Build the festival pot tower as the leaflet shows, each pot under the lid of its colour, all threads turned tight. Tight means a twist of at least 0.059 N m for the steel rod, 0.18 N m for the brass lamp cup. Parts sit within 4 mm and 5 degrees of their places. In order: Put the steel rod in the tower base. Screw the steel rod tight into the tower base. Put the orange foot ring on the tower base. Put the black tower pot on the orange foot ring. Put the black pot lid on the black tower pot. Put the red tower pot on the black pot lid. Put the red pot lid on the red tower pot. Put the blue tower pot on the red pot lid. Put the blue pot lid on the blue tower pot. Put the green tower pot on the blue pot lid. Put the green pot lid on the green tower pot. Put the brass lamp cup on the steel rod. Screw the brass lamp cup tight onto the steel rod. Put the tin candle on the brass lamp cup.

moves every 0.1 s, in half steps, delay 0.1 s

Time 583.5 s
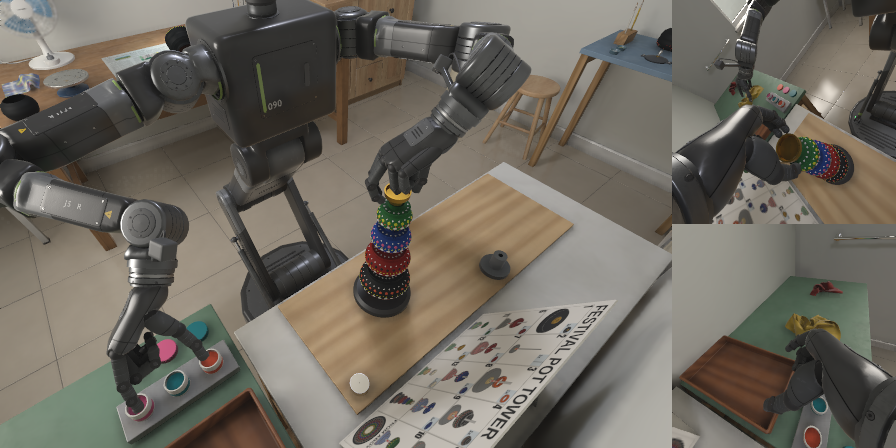C546 R441628297546578456429502429058t515497624i515597625m506544574r490541566l479539559e364585362 L528599365501600501594498534053t516488624i524420625m507419626r490459559l478459552e576567440

L499498501499390501500t499499500i500499500r500500504
L500498503499396501500r500500502l501501504e501420540
L502502504499398501500r500500502l500500502
L500498503499400499500
L500496503500398500500
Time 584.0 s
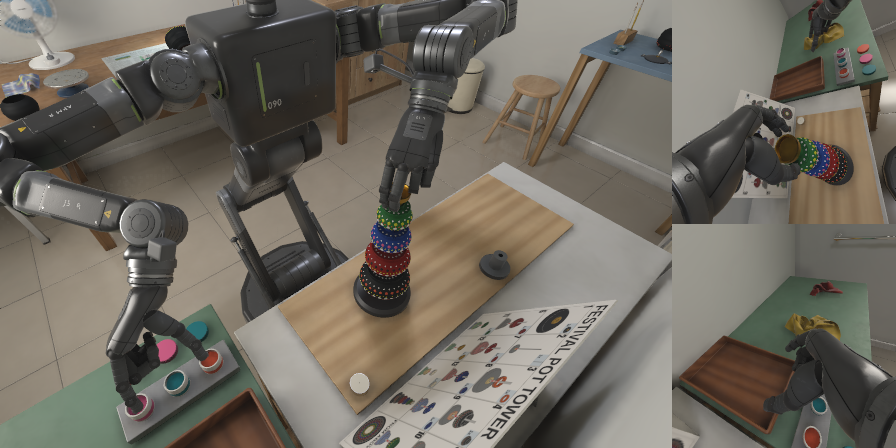C546 R441628296546577456429502429058t515497624i515597625m506544574r490541566l479539559e364584362 L528599365500600501531499595054t515488624i524419625m507418626r490460565l479461559e580552453

L499496501500392500500e448432464
L501498501500384500500
L501498501499380499500
L501498501499378499500e415460427
L501498501499378499500
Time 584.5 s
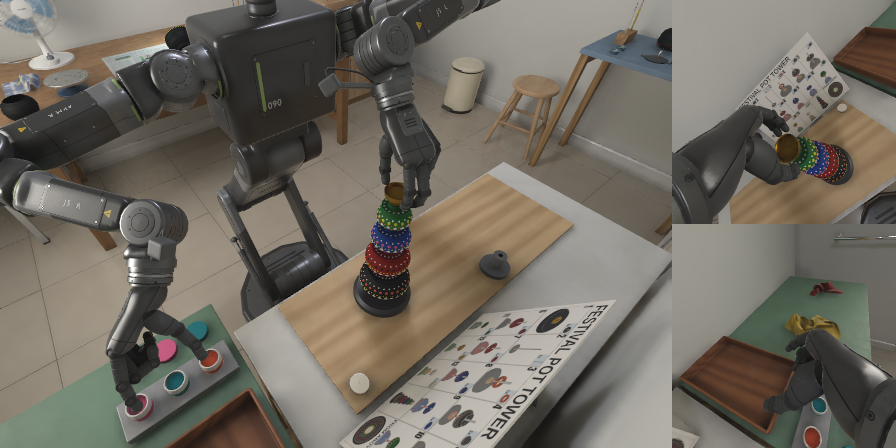C546 R441628296546577456429502429058t515497624i515597625m506544574r490541566l479539559e364584362 L528599365499600500437499578054t515488624i524419625m507418626r490460566l479461559e564536441

L500498503501380499500e409486424
L502500504503378500500
L499498504501388501500e435528432
L499500504501428501500
hold
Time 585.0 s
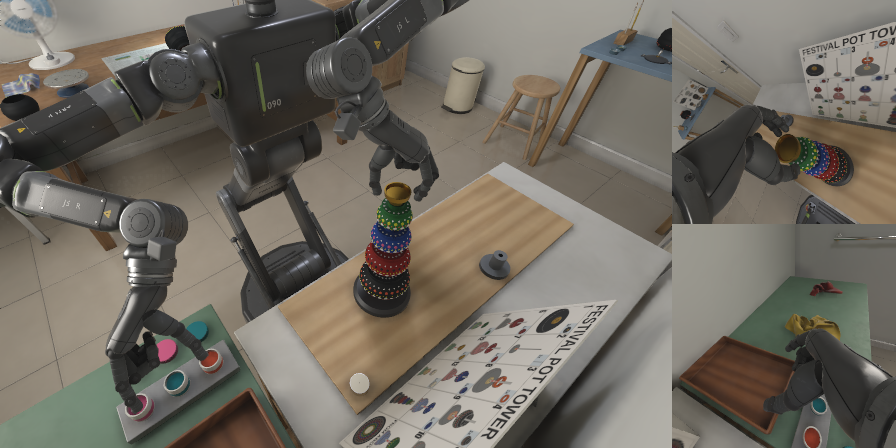C546 R441628296546577456429502429058t515497624i515597625m506544574r490541566l479539559e364584362 L528598365500600499400500493054t515488624i524419625m507418626r490460566l479461559e548538426

L502498504501494499500
hold
L500498503500500500500i500501500m500501500
L500498503500502500500t500495500i500505500m500505500e506512497
L500498503500506500500e510514498
